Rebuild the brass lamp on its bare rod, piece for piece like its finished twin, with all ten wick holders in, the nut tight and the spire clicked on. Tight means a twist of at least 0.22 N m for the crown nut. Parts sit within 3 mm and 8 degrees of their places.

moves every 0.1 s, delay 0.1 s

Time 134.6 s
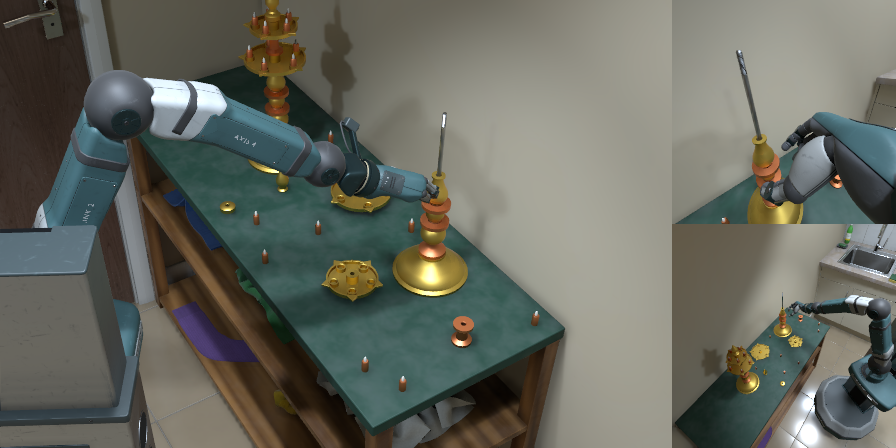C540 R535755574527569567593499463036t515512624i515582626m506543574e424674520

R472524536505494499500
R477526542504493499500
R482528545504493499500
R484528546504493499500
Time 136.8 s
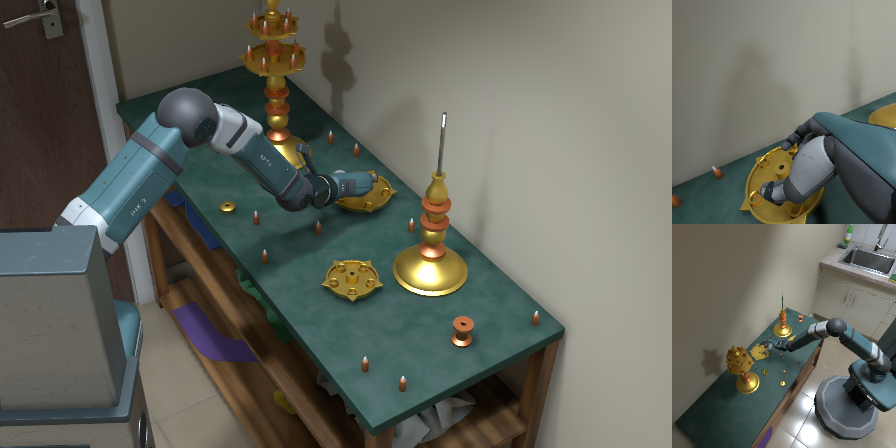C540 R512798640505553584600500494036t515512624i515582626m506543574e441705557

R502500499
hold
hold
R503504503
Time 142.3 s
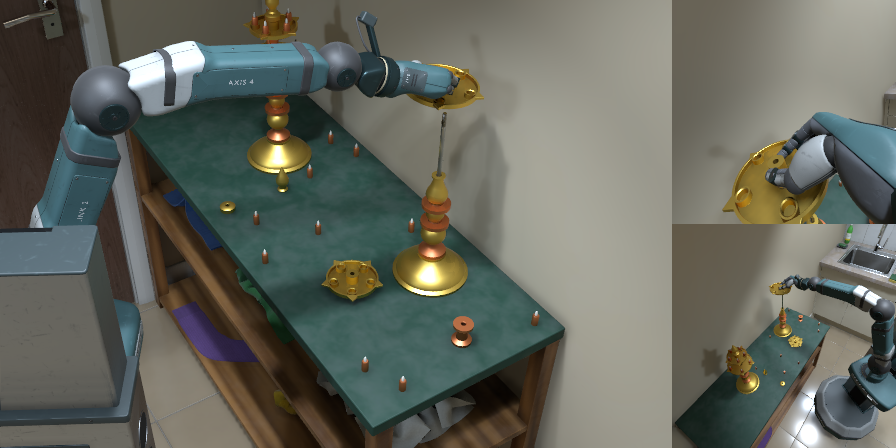C540 R547704585536553577591500458009t517529624i515562625m507545563e420673520

R503509491
R501505496
R500501498
R499499499501500500500t503521493
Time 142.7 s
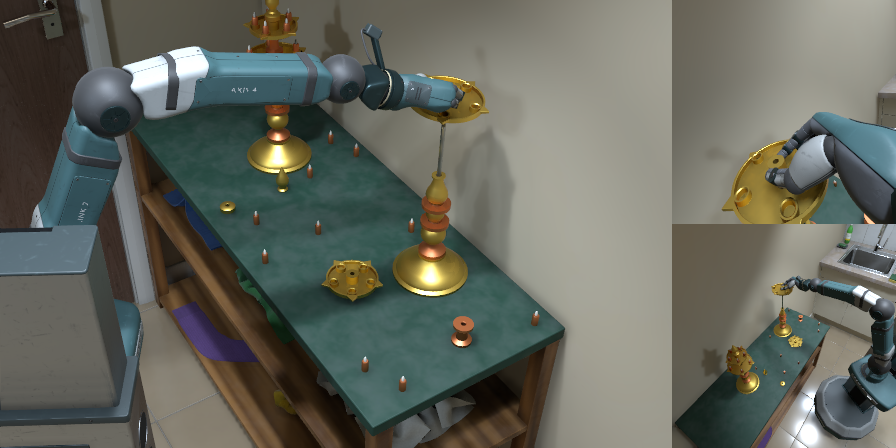C540 R549708582537553576590500456009t517529624i515562625m507545563e421673520

hold
hold
R499498499500500500500
hold
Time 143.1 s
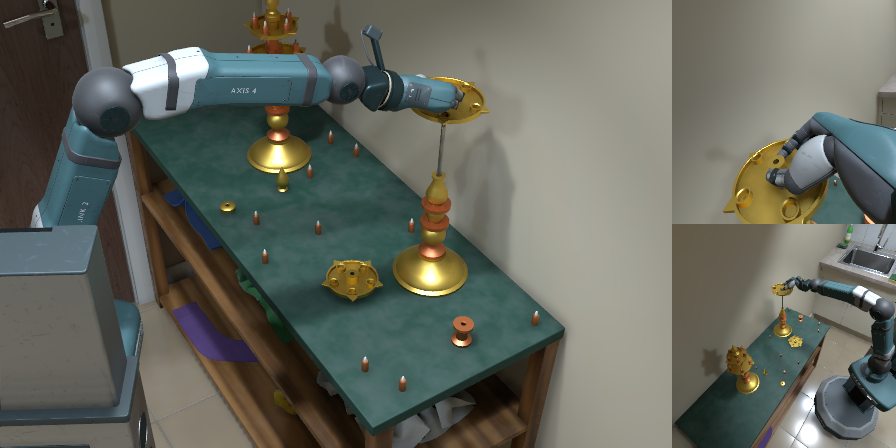C540 R549708581537553576590500456009t516529624i515562625m507545563e421673520

hold
hold
hold
R498498500
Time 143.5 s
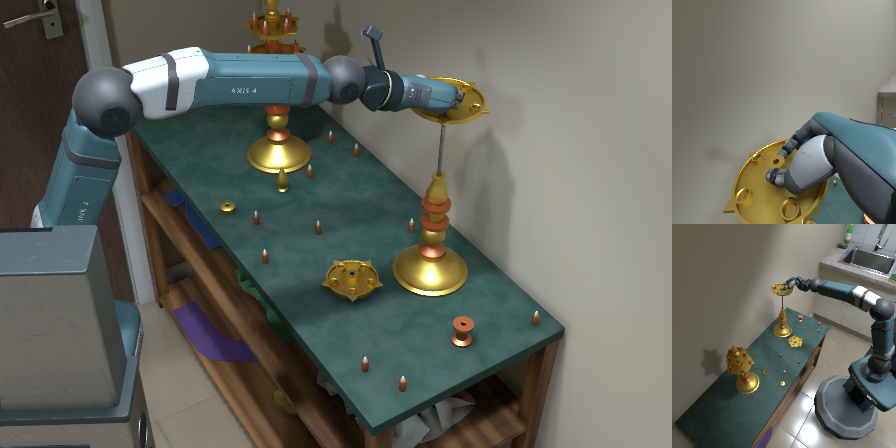C540 R549708581537553576590500456009t516529624i515562625m507545563e421673520

hold
hold
hold
hold
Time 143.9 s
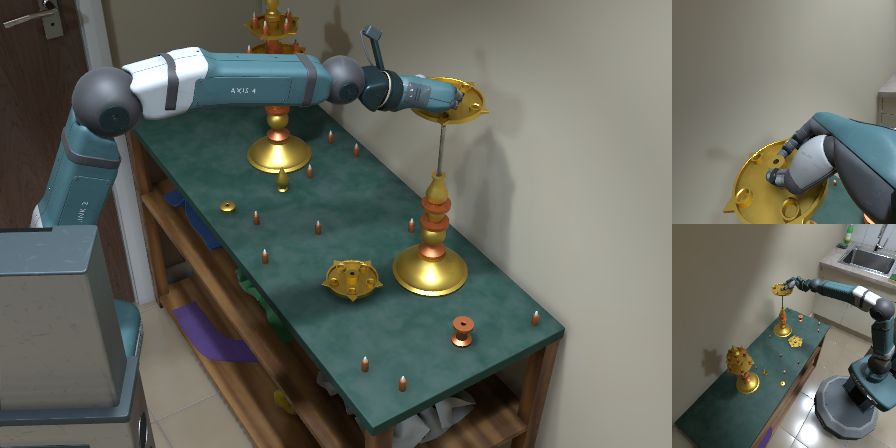C540 R549708581537553576590500456009t516529624i515562625m507545563e421673520

R498500499
R498501499
R499501499
R499501499
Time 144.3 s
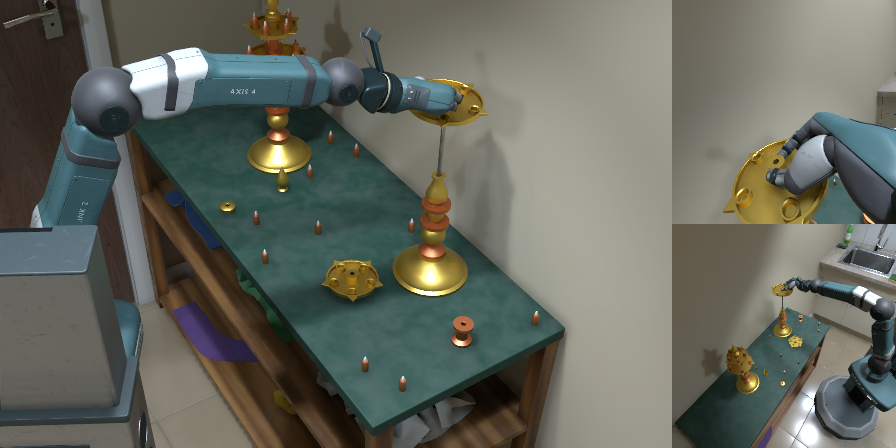C540 R549709581537553576590500456009t516529624i515562625m507545563e421673519

R499502499t503521493
R499503499
R499503499
R499503500
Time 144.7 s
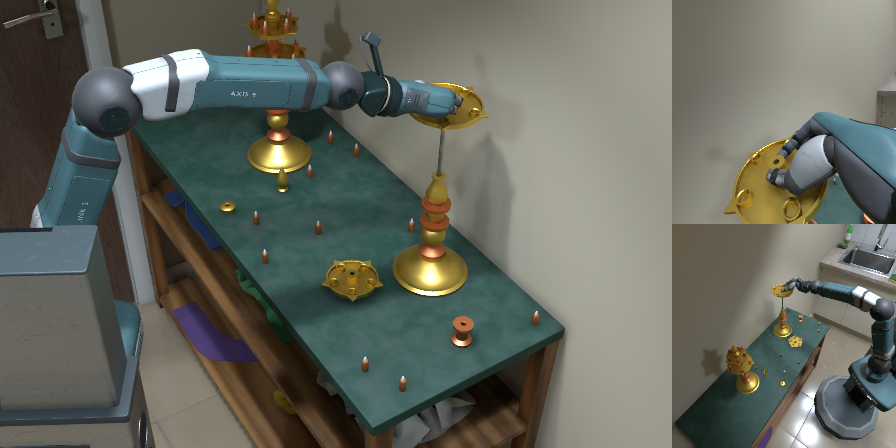C540 R549711581538553576590500456009t515529624i515562625m507545563e421673520

R499504500
R499505500
R500498500500500500500
hold
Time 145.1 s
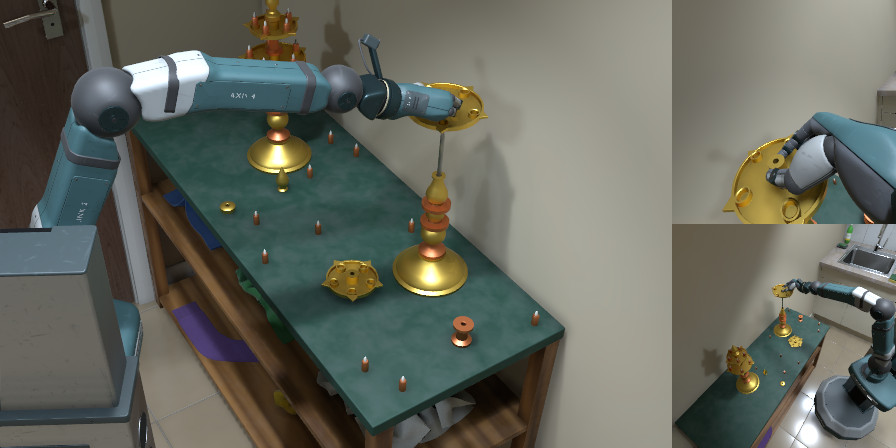C540 R548712581538553576590500456009t516529624i515562625m507545563e421673520

hold
hold
hold
hold
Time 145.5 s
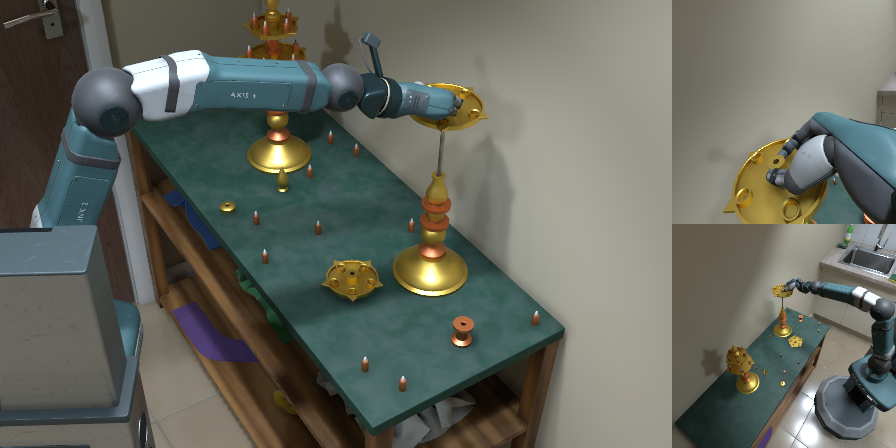C540 R549711581538553576590500456009t516529624i515562625m507545563e421673520

R499497499
R499494499
R500492500
R499492500
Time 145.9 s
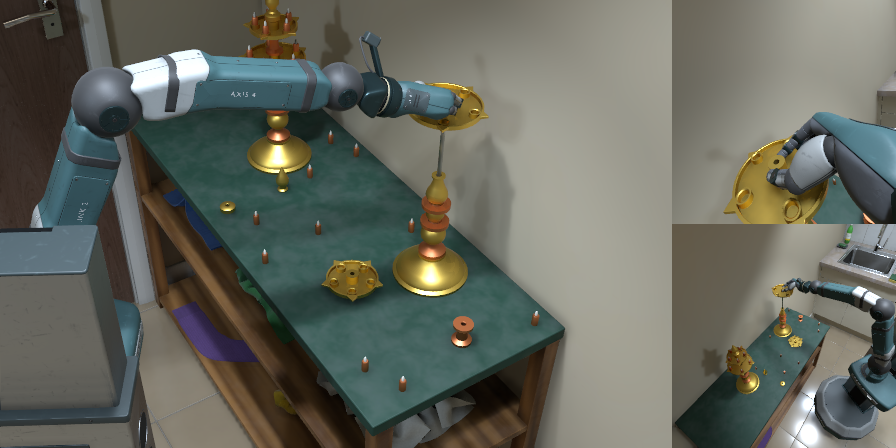C540 R549710581538553576590500456009t515529624i515562625m507545563e421673519

R499494500
hold
hold
R499497499
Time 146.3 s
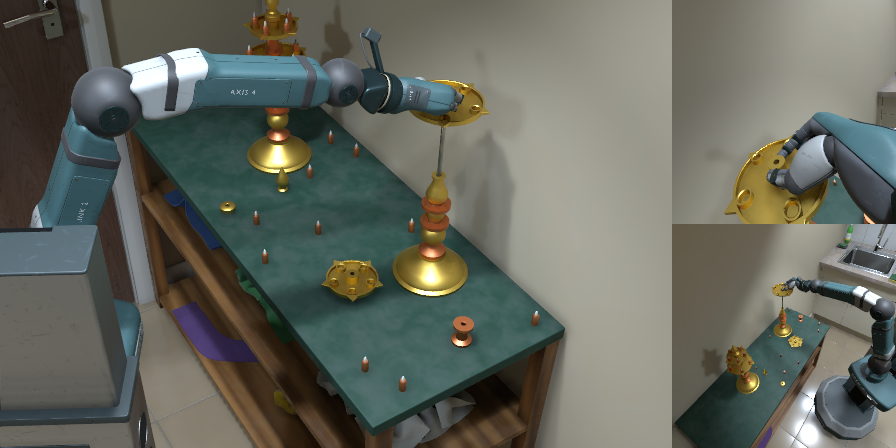C540 R549709581538553576590500456009t515529624i515562625m507545563e421673519

hold
hold
hold
R499498500
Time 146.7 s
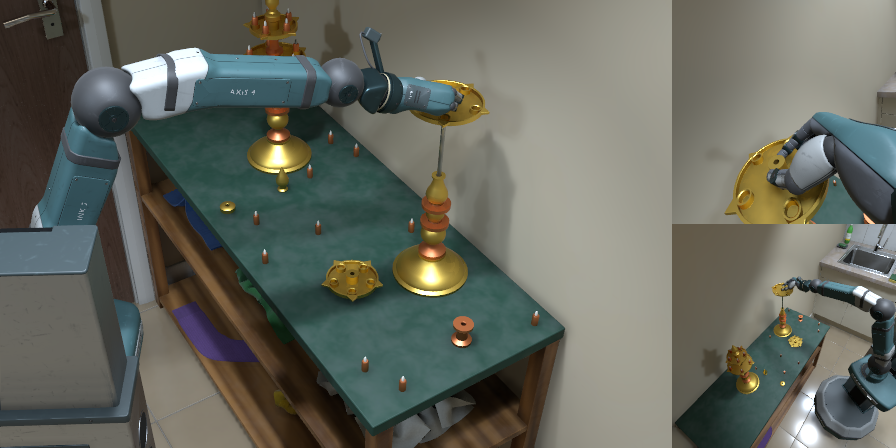C540 R549709581538553576590500456009t515529624i515562625m507545563e421673519

R499500500
R500502501
R500503501
R500503500
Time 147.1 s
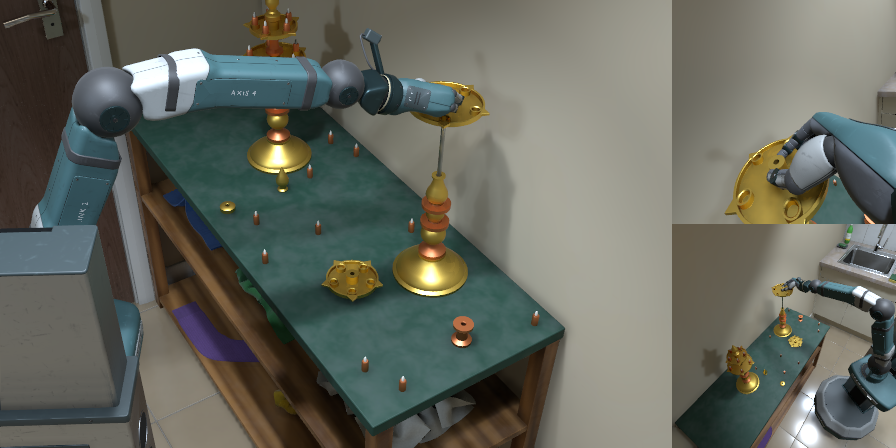C540 R549710581538553576590500456009t515529624i515562625m507545563e421673520

R499503499
R499503499
R499503500
R499503500
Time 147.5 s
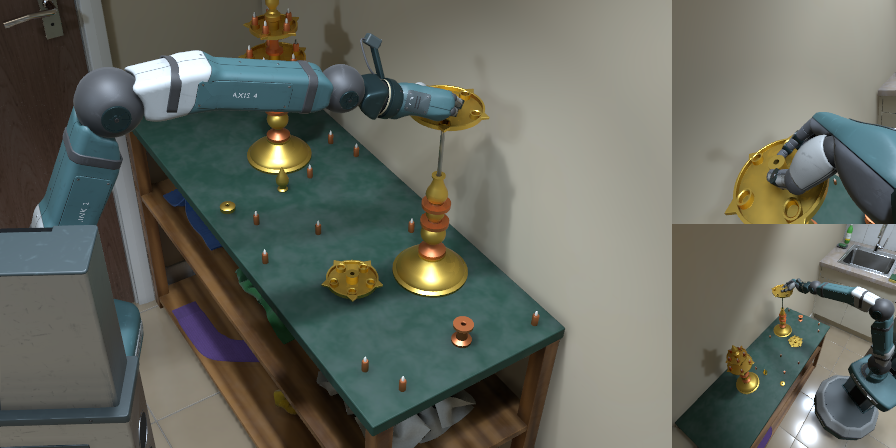C540 R549712581538553576590500456009t515529624i515562625m507545563e421673520

R499503500
R499503499t503520494i504479492
hold
hold
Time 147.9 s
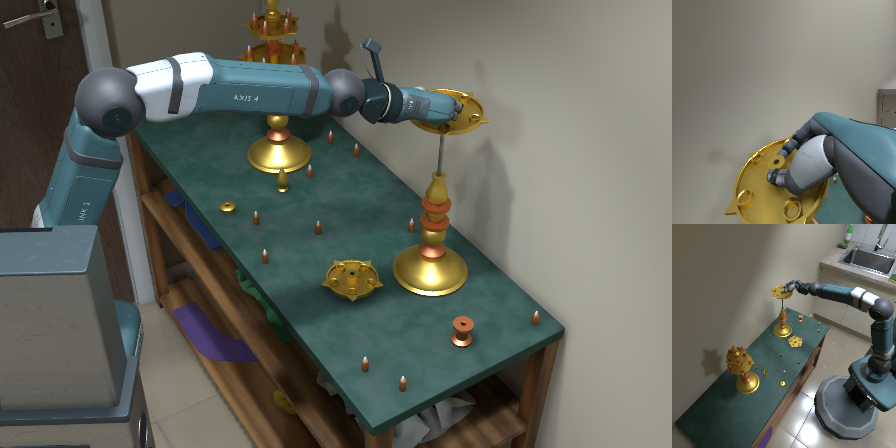C540 R549714581538553576590500456009t515529624i516562625m507545563e422673520

hold
R499506500
R499515499
R499527499t505521493
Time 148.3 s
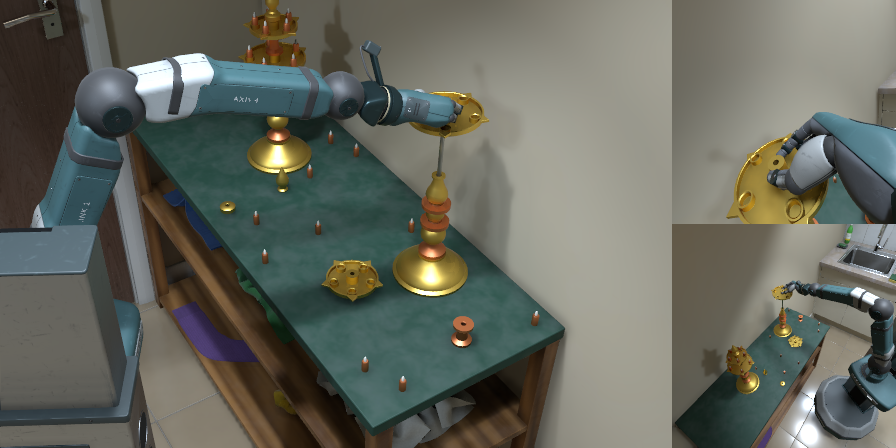C540 R549715581538553576590500456009t514529624i517561625m507545563e422673520

R499533499
R499545500
R500542500
R499537499
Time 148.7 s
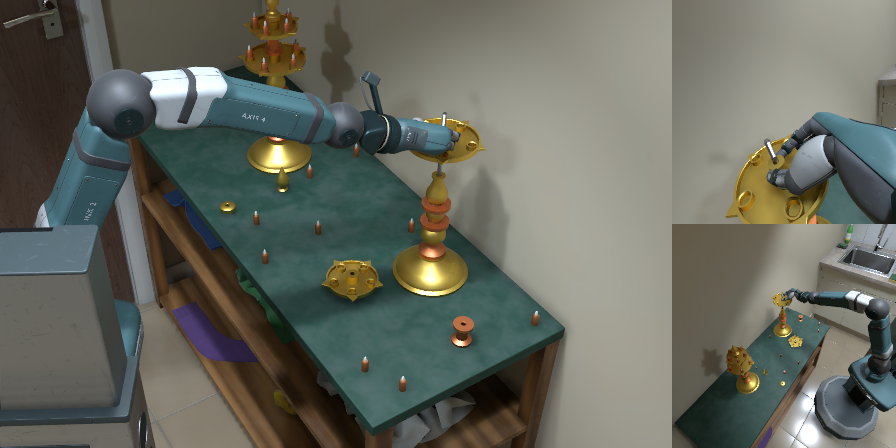C540 R549729581538553576590500456009t515529624i517561626m507545563e425675521

R500532500
R499523500
R499515499
R499505499
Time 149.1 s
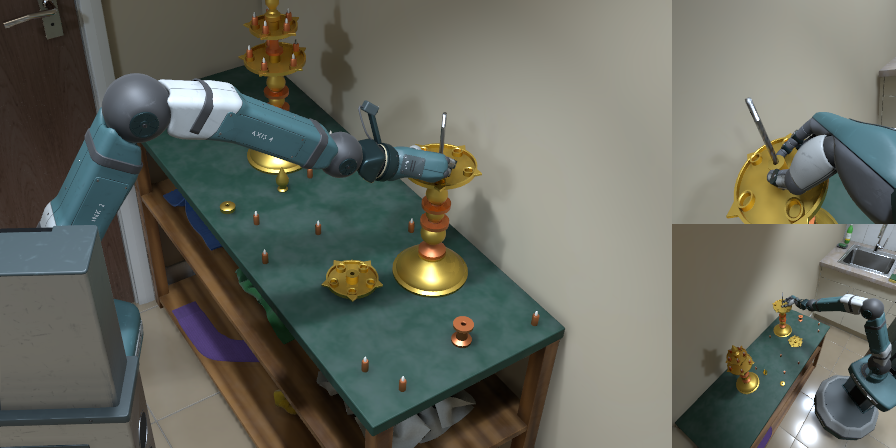C540 R549744581538553576590500456009t514529624i517561626m507545563e430678523

R499500499
hold
hold
hold
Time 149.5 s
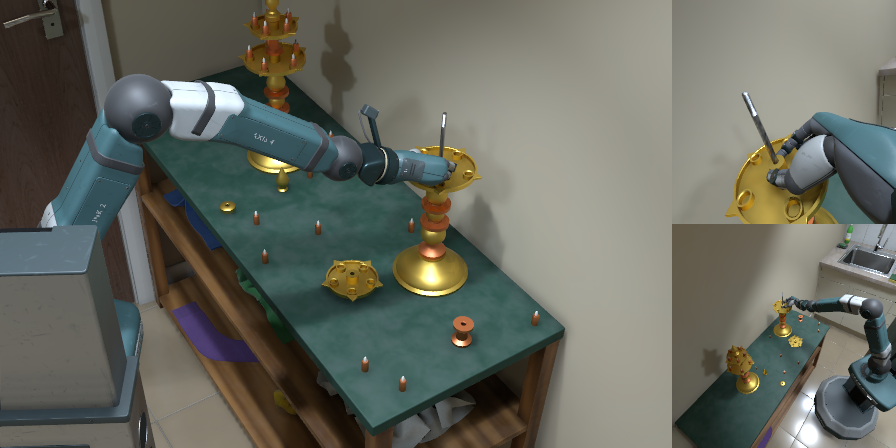C540 R549745581538553576590500456009t515529624i517562626m507545563e431678523

R499500500t504516495i501484494
Rt501505499i500494499
Rt500499500i500501500
Rt500497500i501503500
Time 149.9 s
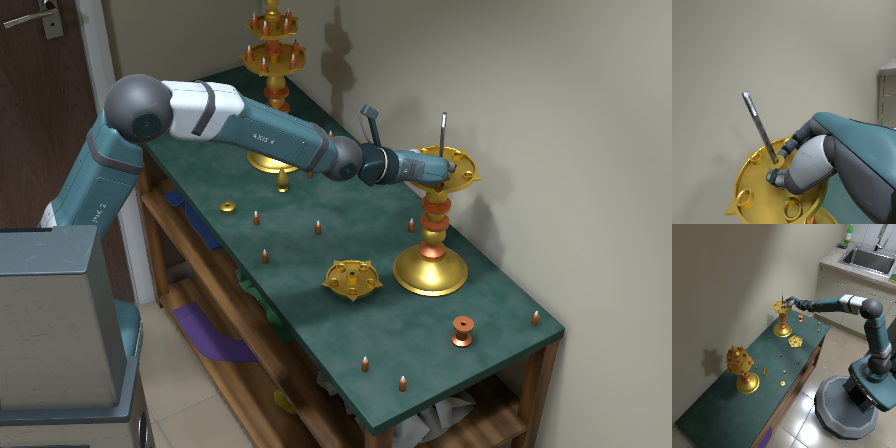C540 R549745581538553576590500456010t515528624i516563626m507545563e431678523

R500500500t500495500i501504500
Rt500490500i500511500m500498503
Rt500494500i499510500m500498507
Ri499506499m500499509
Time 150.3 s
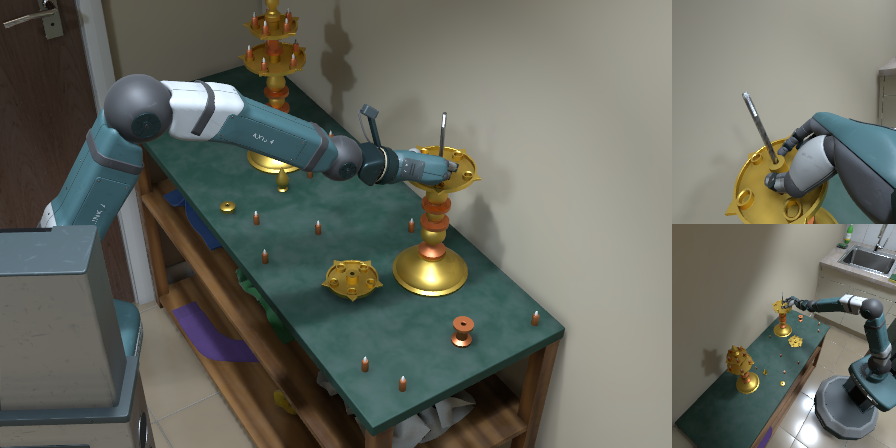C540 R549745581538553576590500456020t515521624i516570626m507544565e431678523

hold
Rm500501505
R499499498
R496493489499501501500
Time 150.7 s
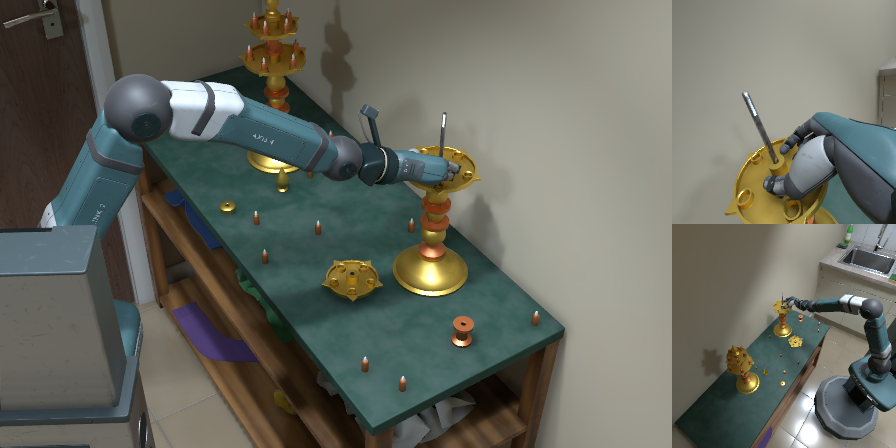C540 R549745581538553576590500456024t515520624i516573625m507543573e431678523

R493487477499503501500
R495484464497504501500
R502486455494505503500
R511494453492505505500
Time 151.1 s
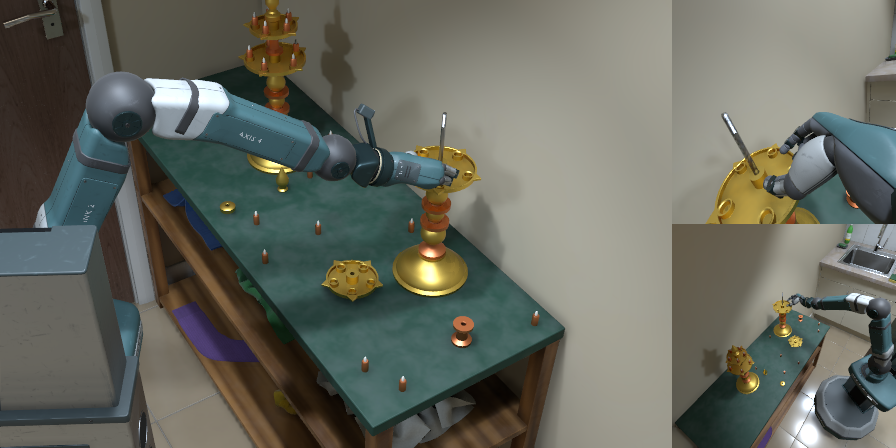C540 R547741572540555574588500452024t515520624i516574625m507544574e426675520

R519503455491504505500
R527516462490502505500
R531526469489501506500
R533535477490499506500
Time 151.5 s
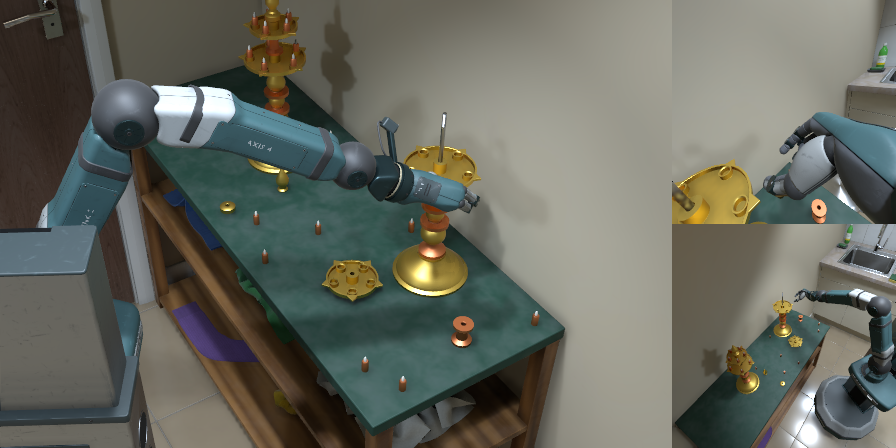C540 R555744553539568562585499447024t515520624i516574625m507544574e428676516

R533539483490498505500
R533543488491497504500
R533545491492496504500
R533545494492496503500
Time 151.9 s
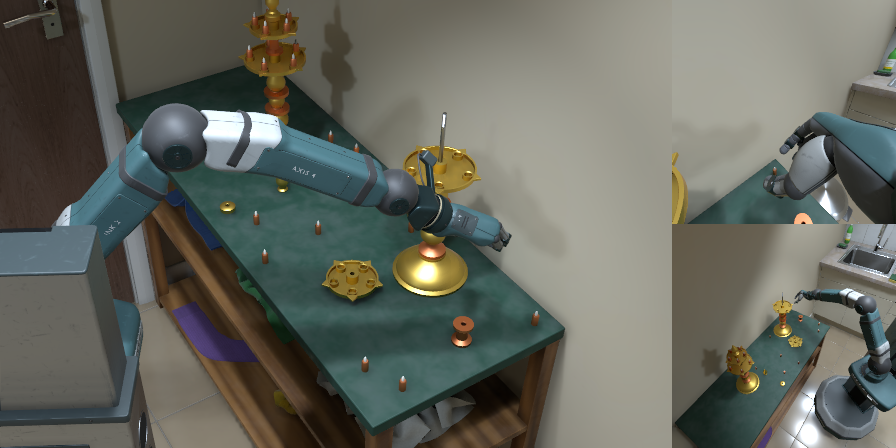C540 R569762546531579553587499451024t515520624i516574625m507544574e444686516

R532545496493496503500
R531545496493496503500
R531545497493495503500
R530545498494495503500
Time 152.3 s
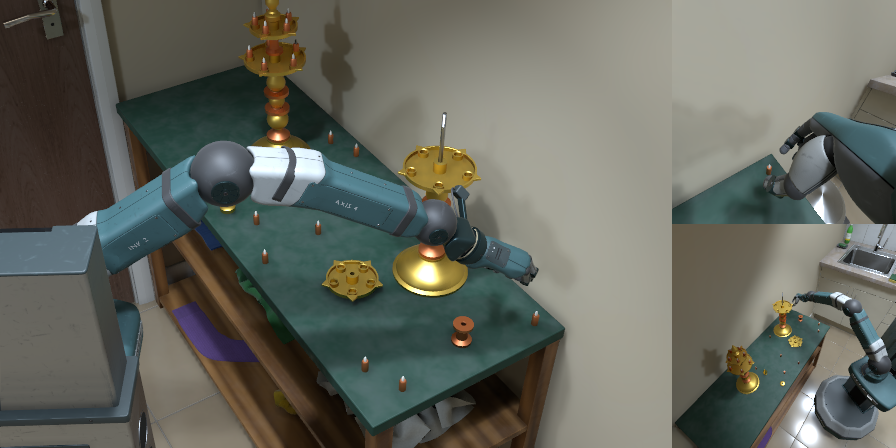C540 R582781544523586546590499457024t515520624i516574625m507544574e460703518

R528543498495496503500
R521535499496497502500
R513525501
R506512501
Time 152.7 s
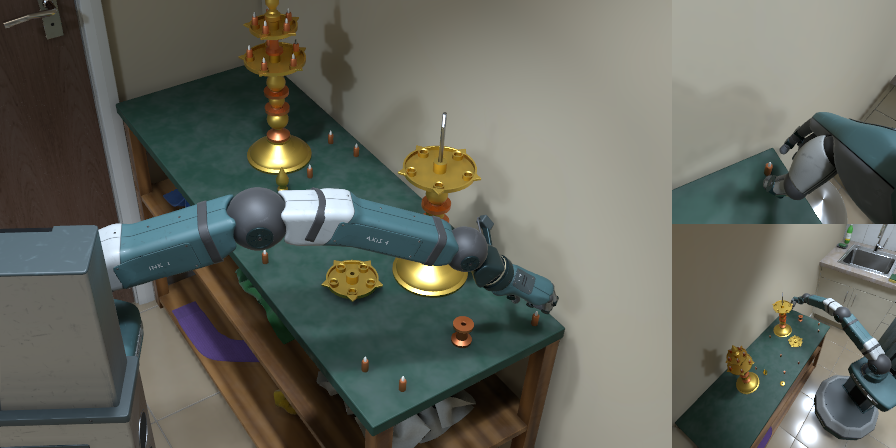C540 R592798544516590541592501462024t515520624i516574625m507544574e471725519

R502504500500500499500
hold
hold
hold
hold
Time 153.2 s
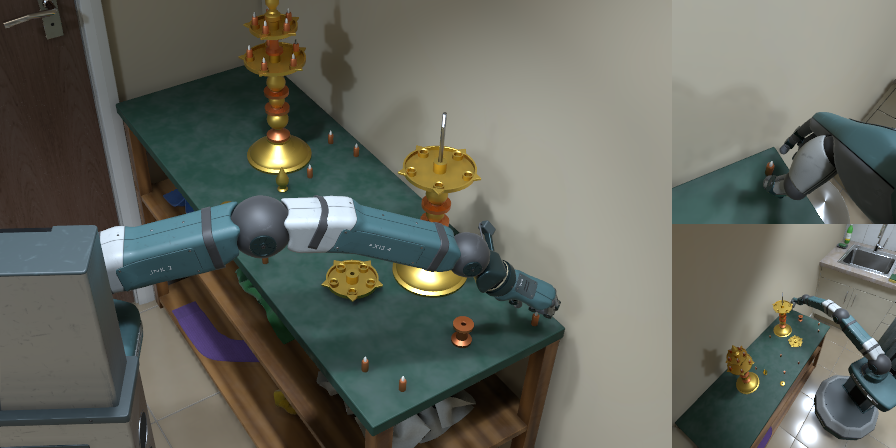C540 R593800544517590541593500462024t515520624i516574625m507544574e472730519

R501500501
hold
hold
hold
R503504502t500505500i499497500
